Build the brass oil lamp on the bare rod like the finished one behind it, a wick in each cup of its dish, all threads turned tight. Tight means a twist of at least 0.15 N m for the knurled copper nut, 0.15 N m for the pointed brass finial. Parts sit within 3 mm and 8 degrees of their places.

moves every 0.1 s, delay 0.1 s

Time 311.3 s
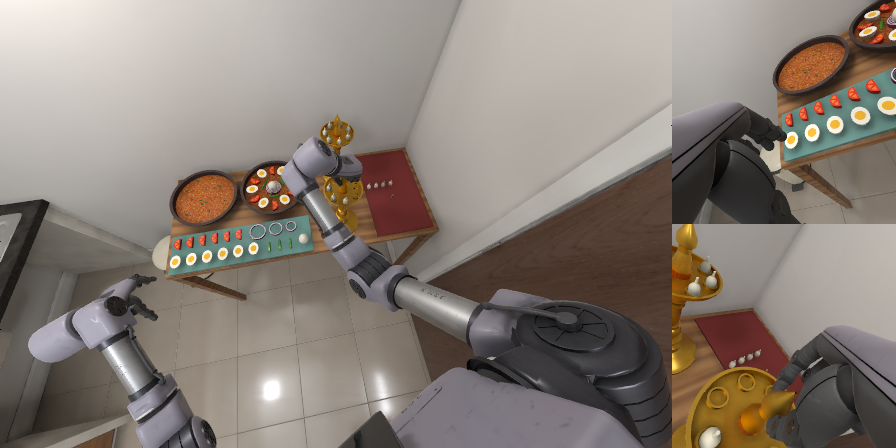C565 R506650361501600502584498555010t513529624i522564625m505545563r488542556l472539552e519631280 L365670270506600496547493412096t515512623i526395624m505394625r484394622l460398603e428640196

R501500500500505499500
hold
Rt510533486m500500499r500501500l500501499
Rt507525491i498477491
Rt502509498i499492498m500501500r500500501l500500499
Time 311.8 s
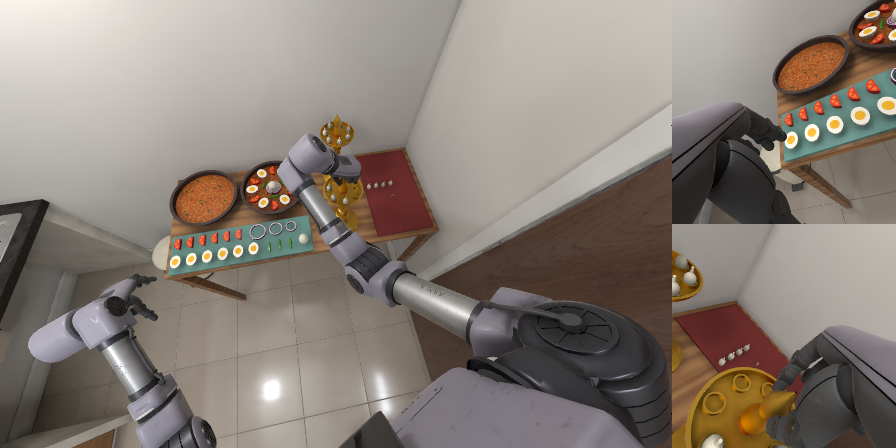C565 R506650361502600502588497548010t513529624i522564625m505545563r488543556l472540551e519630281 L365670270506600496547493412096t515512623i526395624m505394625r484394622l460398603e428640196

Rt499500500i500501500m500500501r500499500l500499501
Rt499500500
R501500500t500500499i500501500
Rt500500499i500501500
Rt500498500i500503500
hold
R500500500500499500500t501499500i500501500
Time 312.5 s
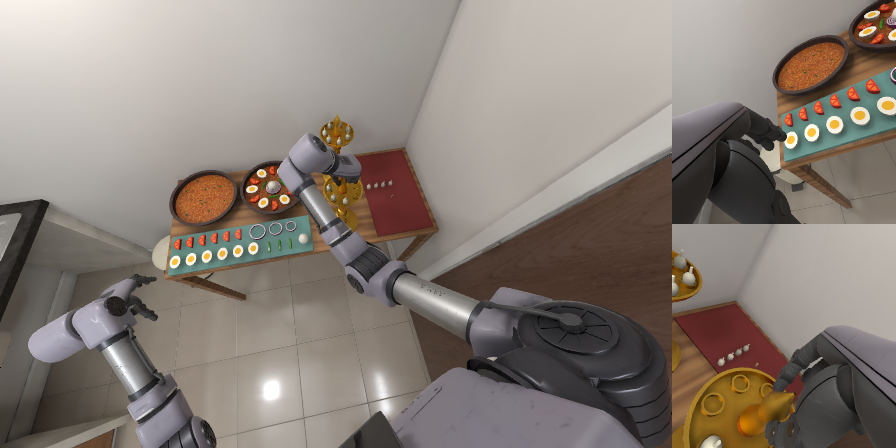C565 R506649361502600502588497548017t512525624i522567625m505545564r488542556l472539552e519630281 L365670270507600496547493412096t515512623i526395624m505394625r484394622l460398603e428640196

R500500500500495500500i500499500r500500501
R500500500500487500500m500499504r500499504l500499503
R500501501499469501500
R501501501499452501500t501500500m500499504r500499504l500499503
R502500501500445500500i500501500m500500505r500499504l500499503
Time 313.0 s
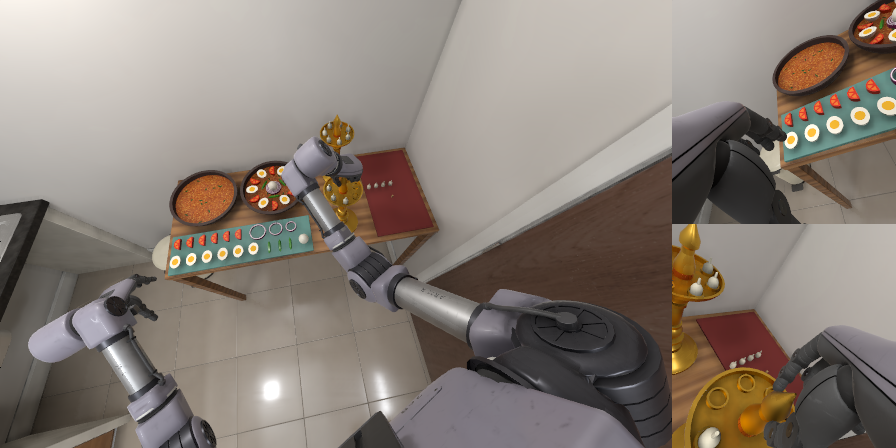C565 R506650361501600501567499574016t513524624i522567625m505544567r488541559l473538554e524637275 L365670270507600496547493412096t515512623i526395624m505394625r484394622l460398603e428640196

R501499501501442500500t501500500m500500505r500499505l500499504
R501499502501443501500m500500505r500499505
R501499502501444501500t501501500
R500499502501442501500m500500502l500500501
R499499502500443501500
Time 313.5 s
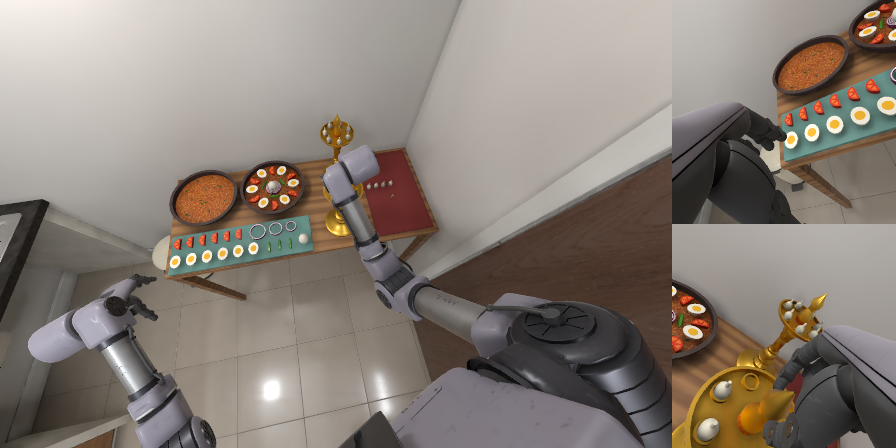C565 R506650362500600502477498597017t514524624i522568625m505544573r489540565l473537558e541644275 L365670270507600496547493412096t515512623i526395624m505394625r484394622l460398603e428640196

R499500501499443500500l500500501
R499499501499443501500
R499499501499443501500
R499499501499443501500
R499499501499443501500
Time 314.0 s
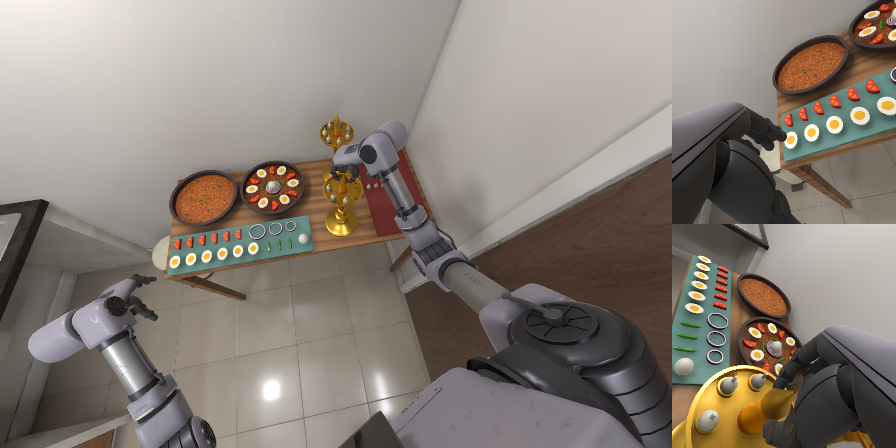C565 R506650363499600501404499527016t515525624i522568625m505544574r489540566l473537559e563636293 L365670270507600496547493412096t515512623i526395624m505394625r484394622l460398603e428640196

R499499501499448501500
R499498500499467501500
R499499499499487501500
hold
hold
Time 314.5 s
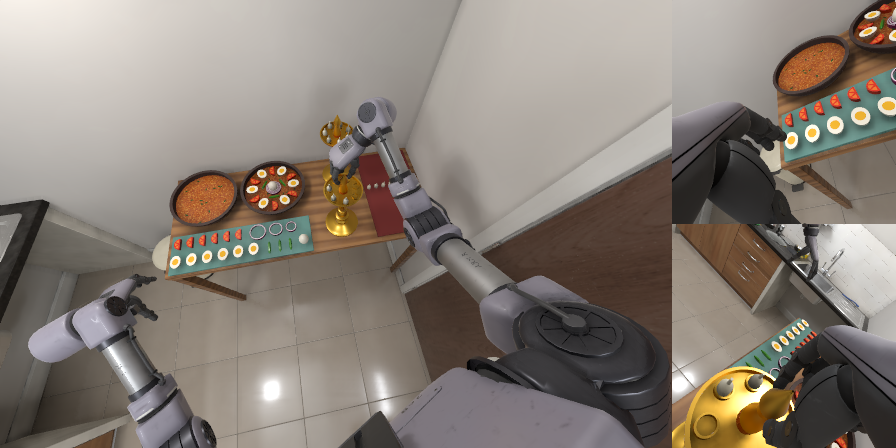C565 R505650362497600499410497456016t515525624i522568625m505544574r489540566l473537560e555624306 L365670270506600496547494412096t515512623i526395624m505394625r484394622l460398603e428640196

R500499501t500501500i500499500
Rt500504500i499496500
hold
Rt500504500i500501500
Rt501504499i500494498
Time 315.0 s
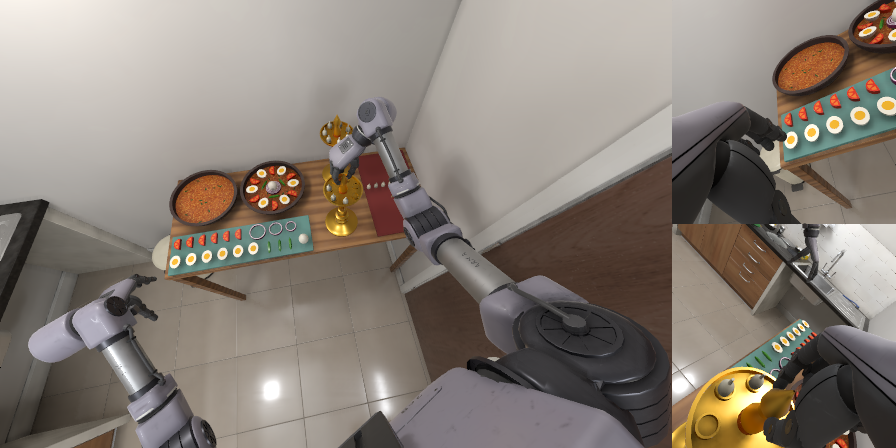C565 R505649363497600498410497456013t515527624i522567626m505544574r489540566l473537560e555624306 L365670270507600496547493412096t515512623i526395624m505394625r484394622l460398603e428640196

Rt502516495i499482494m500500498r500501498l500501498
Rt503527490i498471488m500500497r500500497l500500497
Rt503530488i497469486m500500497
R500500500500502500500t504530488m500500497r500500497l500500498
R500500501500509499500m500500497r500500497l500500498
R500500501500516499500m500500497l500500498
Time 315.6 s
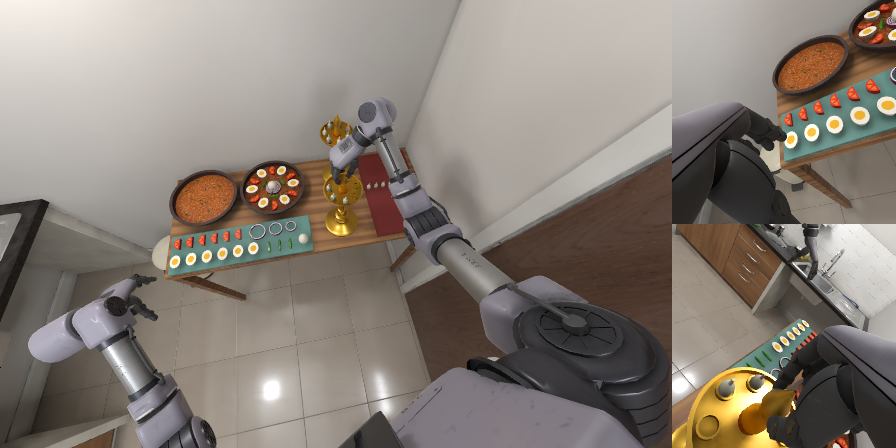C565 R505650362497600498410497457009t513530624i522565625m505544571r489540562l473537557e555625306 L365670270507600496547493412096t515512623i526395624m505394625r484394622l460398603e428640196

R501500501501520500500t507529488m500500497r500500497l500500498
R501499502501521500500
R500499502500521500500m500500497r500501497l500501498
R500500502500521500500
R501500501501521500500t508529488m500500497l500501498
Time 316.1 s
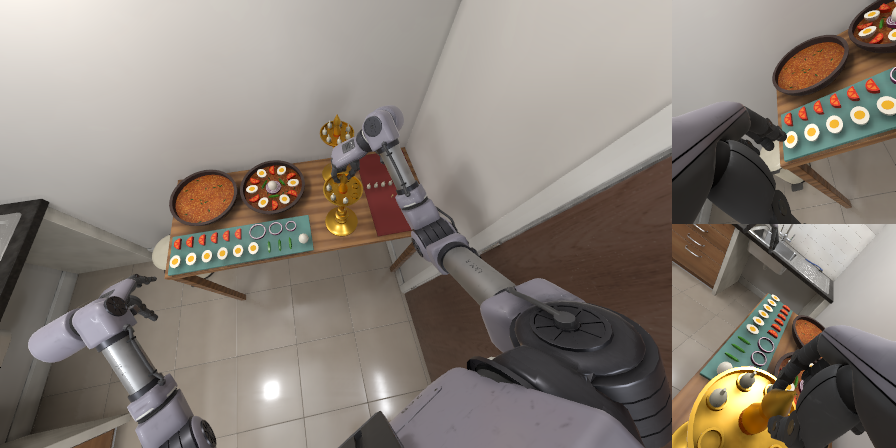C565 R505650362498600499401498490009t512530624i522565625m505544567r489540558l473538554e561630300 L365670270507600496547493412096t515512623i526395624m505394625r484394622l460398603e428640196

R501500501501521500500m500501498r500501499l500501498
R501500501500521500500
R501499501500521500500
R500499502500521500500m500501499r500501499l500501499
R501500502501521500500
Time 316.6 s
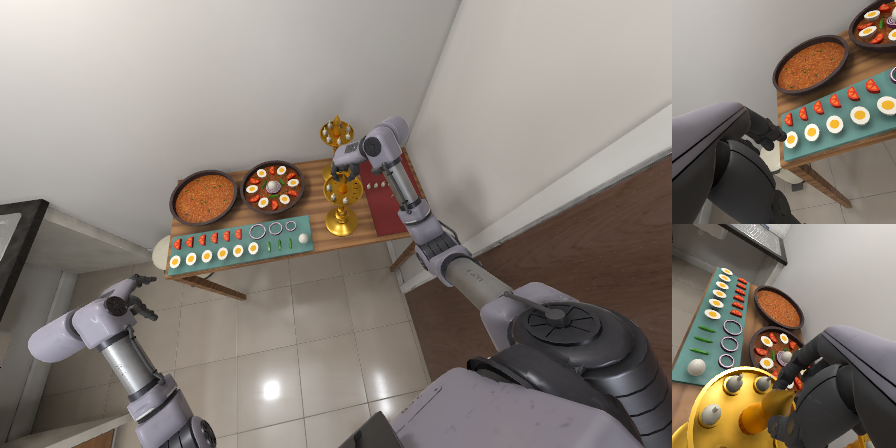C565 R506650362498600500405498532010t512530624i522564625m505545563r488542556l472539551e563637292 L365670270507600496547493412096t515512623i526395624m505394625r484394622l460398603e428640196

R500500501500500500500
Rt510530488
hold
hold
hold
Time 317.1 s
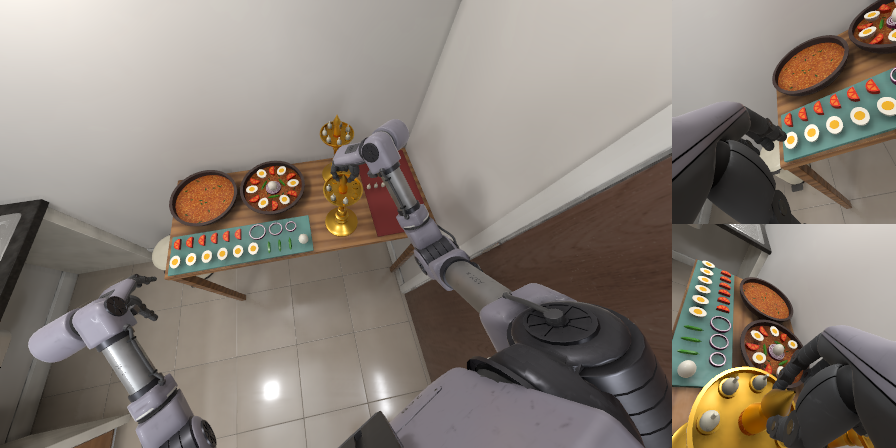C565 R506650362498600500406498535010t513529624i522564625m505546563r488543556l472540550e564637292 L365670270507600496547493412096t515512623i526395624m505394625r484394622l460398603e428640196

hold
R500499500501503500500
R500499500501506500500
R500499500501507500500
R500499500500507500500
R500499500500507500500
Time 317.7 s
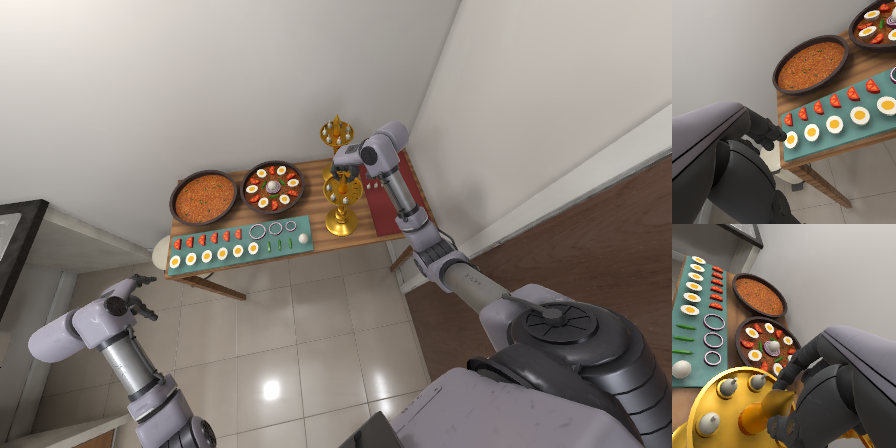C565 R506649362498600501409497541010t512530624i522564625m505546563r488543556l472540550e563638290 L365670270507600496547493412096t515512623i526395624m505394625r484394622l460398603e428640196

R500499501500507500500
R500499501500507500500t512530487
R500499501500507500500
R500499501500505500500
R500499501500504500500
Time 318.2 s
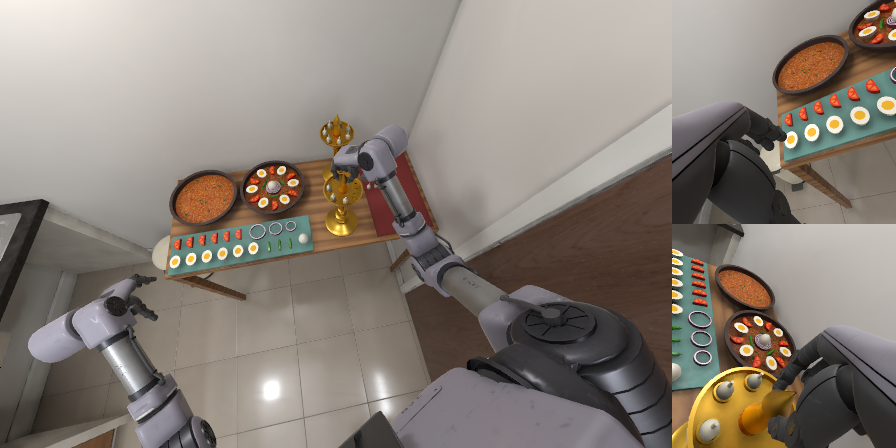C565 R506650362498600501415498553010t512530624i522564625m505546563r488543556l472540550e561640288 L365670270507600496547493412096t515512623i526395624m505394625r484394622l460398603e428640196

R500500500500500500500
hold
hold
hold
hold
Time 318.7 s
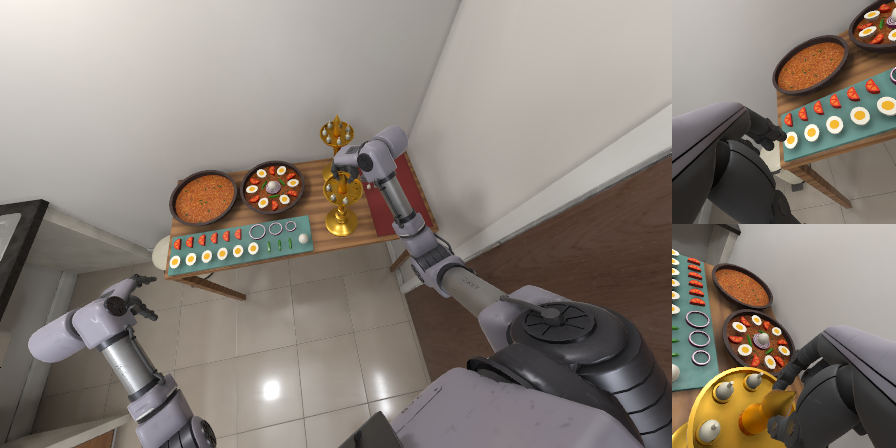C565 R506650362498600501415497552010t512530623i522564625m505546563r488543556l472540550e561640288 L365670270507600496547493412096t515512623i526395624m505394625r484394622l460398603e428640196

R500500500500503500500
R500499500500505500500t513531487
R500499500500506500500
R500500500500506500500
R500500500500504500500
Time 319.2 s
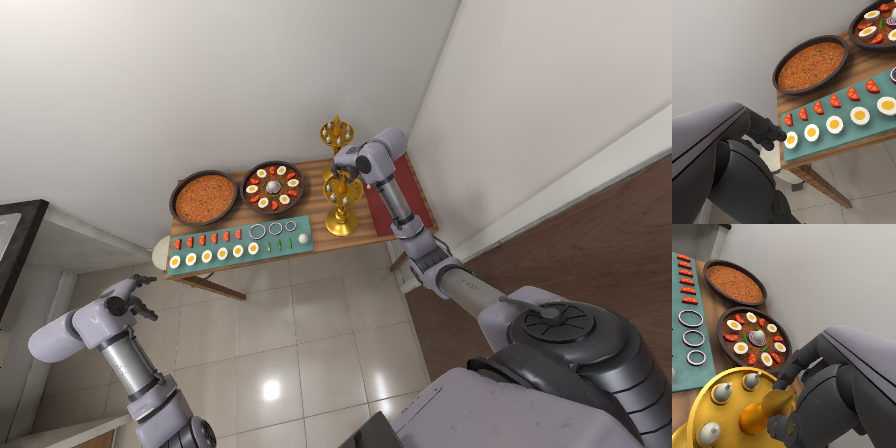C565 R506650362498600501419497558010t512530624i522564625m505546563r488543556l472540550e560640286 L365670270507600496547493412096t515512623i526395624m505394625r484394622l460398603e428640196

hold
R500500500500500500500
hold
hold
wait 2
R500500500500499500500t509521493i498480492
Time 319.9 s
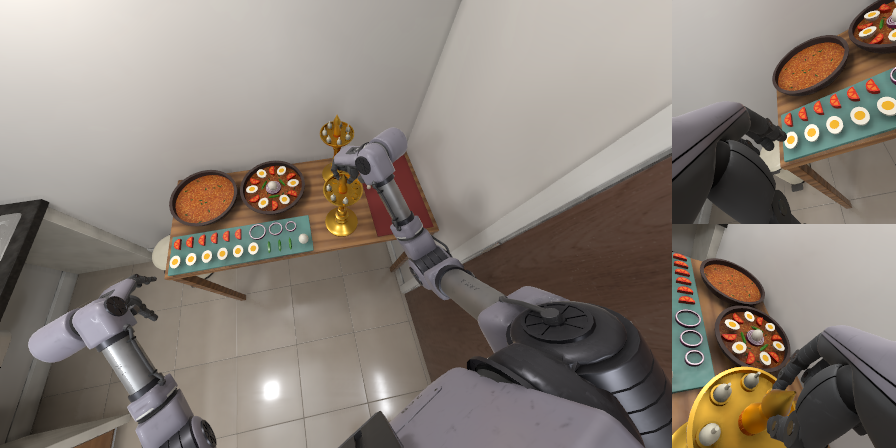C565 R506650362497600501419497558010t513530624i522564625m505546563r488543556l472540550e560641286 L365670270507600496547493412096t515512623i526395624m505394625r484394622l460398603e428640196

R500500500500498500500t502505499i499495499
Rt500499500i500501500
hold
Rt501500500i500501500
R500499500t501499500
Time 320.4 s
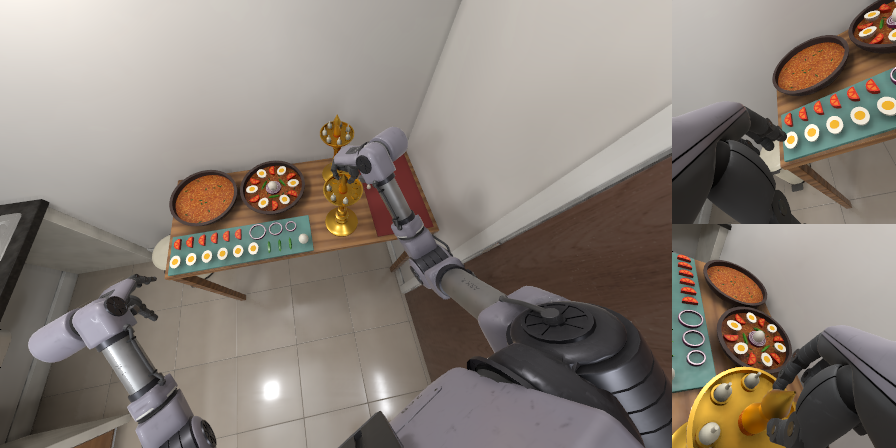C565 R506650362497600501418497557014t512527624i522567625m505546563r488543556l472540550e561640287 L365670270507600496547493412096t515512623i526395624m505394625r484394622l460398603e428640196

R500490500t501497500i500503500
R501482501t502492500i501507500m500499504r500499504l500499503
R504485505500503500500t502493500i501507500m500498507r500498506l500499504
R509497511500506500500t502496500i501504500m500498507r500497507l500499504
R518511521500508500500i500499500m500499507r500499506l500499505
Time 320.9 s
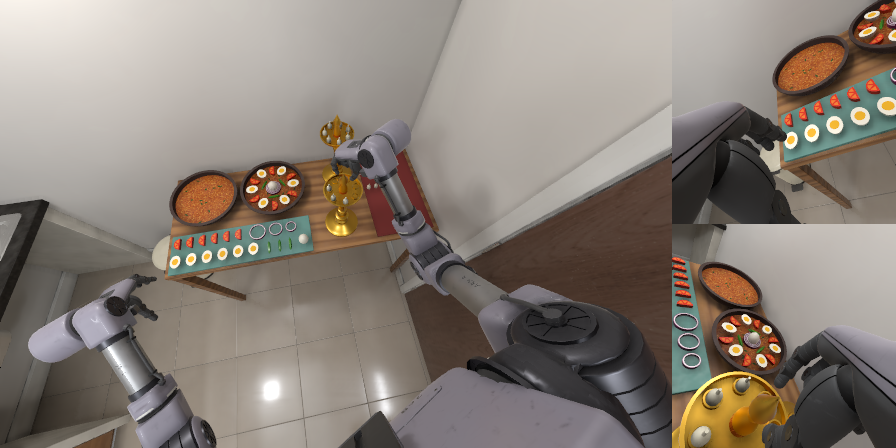C565 R507644364497600501420497559023t514520624i523573625m505544568r488541560l473539553e561639289 L365670270507600496547493412096t515512623i526395624m505394625r484394622l460398603e428640196

R528522531500510500500i500498500m500500505r500500504l500499504
R536531535500511500500r500500503l500499504
R541537534501512500500
R543541528501511500500m500500501
R544545522501510500500
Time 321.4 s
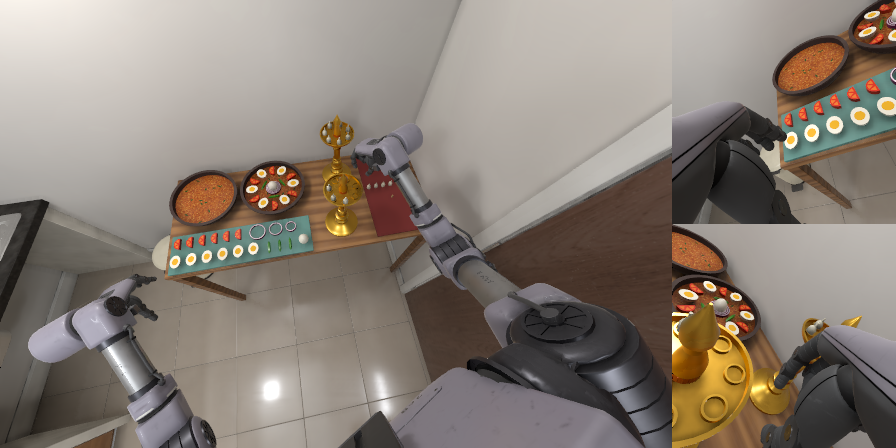C565 R525659380498600501433498574022t515520624i523572625m505543574r489540566l473538559e573636292 L365670270507600496547493412096t515512623i526395624m505394625r484394622l460398603e428640196

R546547516501510500500
R547550510501509500500
R545550504501507500500
R544552500501506500500
R544552496501506499500
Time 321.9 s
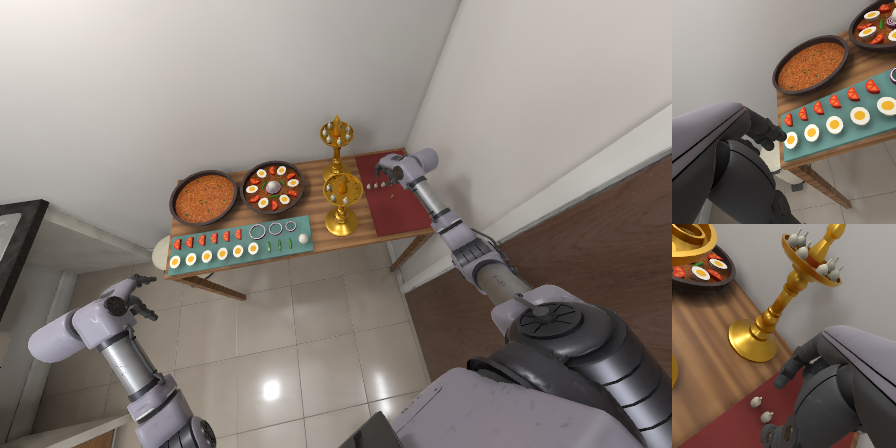C565 R549685387498600502445497583022t515520624i523572625m505543574r489540566l473538559e586635289 L365670270507600496547493412096t515512623i526395624m505394625r484394622l460398603e428640196

R542551494501505499500
R539548492500504500500
R533541492500504500500
R523527495
R513516497
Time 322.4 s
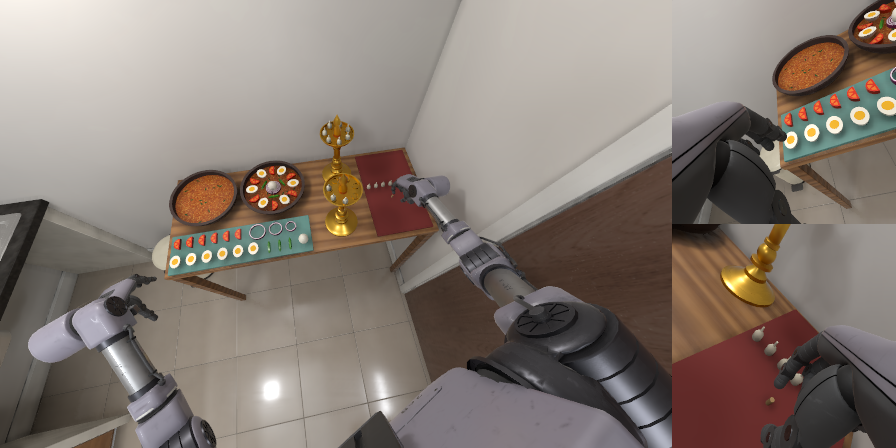C565 R570710383498600502452497588022t515520624i523572625m505543574r489540566l473538559e591635286 L365670270507600496547493412096t515512623i526395624m505394625r484394622l460398603e428640196

R505506499
hold
hold
B504499503
B516495510
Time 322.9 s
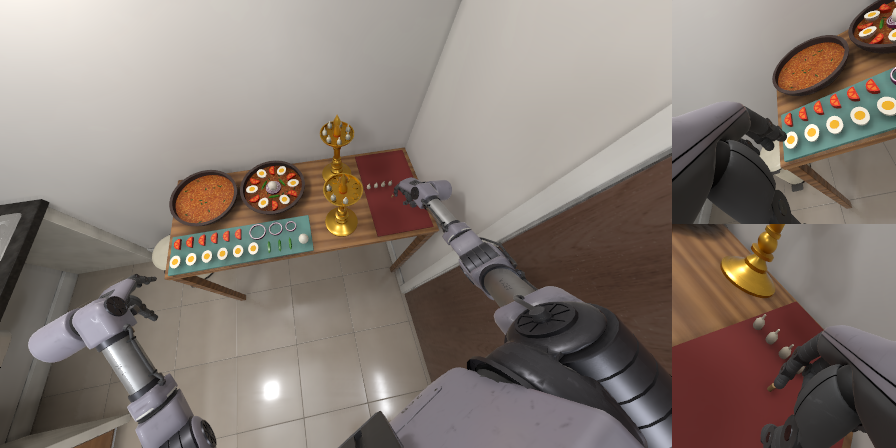C565 R571713383498600502452497588022t515520624i523572625m505543574r489540566l473538559e591635286 L365670270507600496547493412096t515512623i526395624m505394625r484394622l460398603e428640197

B531491519
B543488526
B548487529
B543488527
B530492519
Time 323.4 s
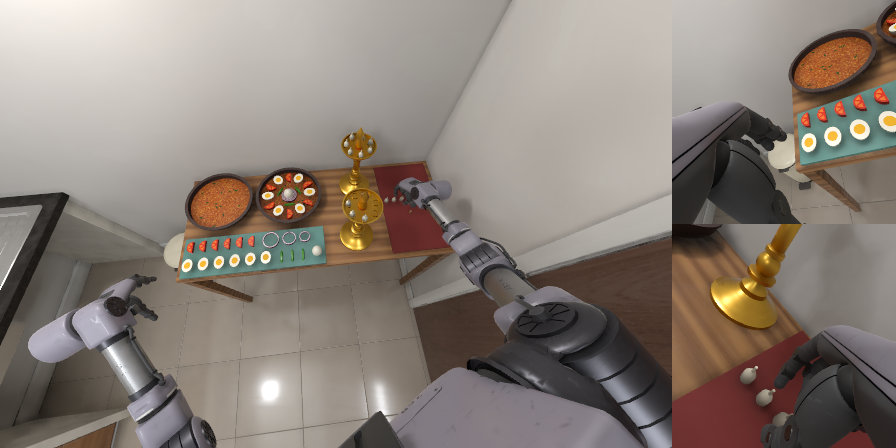C565 R570709386498600503450497587022t515520624i523572625m505543574r489540566l473538559e592632289 L366666269507600497549494413096t515512623i526395624m505394625r484394622l460398603e431636195

B514496508
hold
hold
hold
R499500501
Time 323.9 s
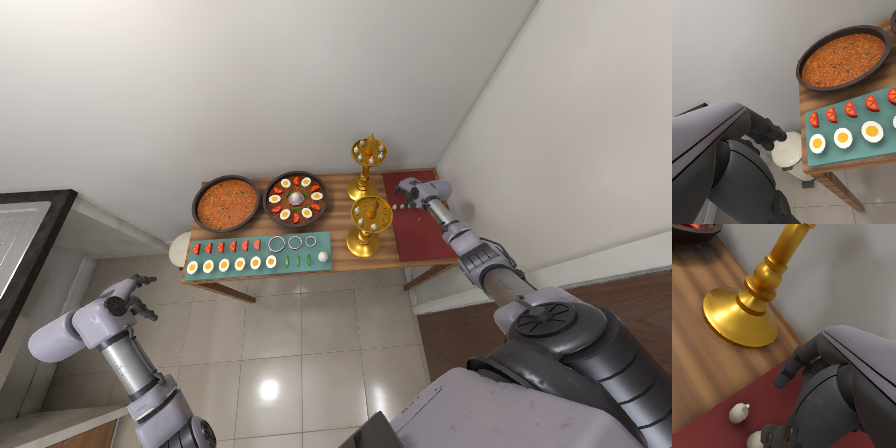C564 R573712383498600502453497588022t515520624i523572625m505543574r489540566l473538559e592635286 L366669272507600496547493412096t515512623i526395624m505394625r484394622l460398603e429639198

hold
hold
R496507495i500499500
R491515491t500504500i499496500
R491520491
